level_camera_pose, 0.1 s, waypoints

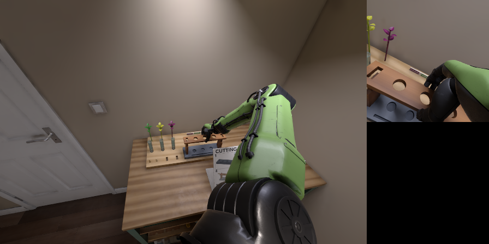R 142 637 601, -15 99 -1, -13 -1 99, 48, tips 15 16 124, 24 79 126, 7 80 125, -10 43 56. Base. Head -49 40. Camera 818, 0 64 76, 100 0 0
R536659400485599499487499599048t500500500i500500500m500500500r500500500 B500500500 E500500

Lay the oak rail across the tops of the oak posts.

R535663400484599499486499599034t503531492i498478495m500490498r500499500 E501500
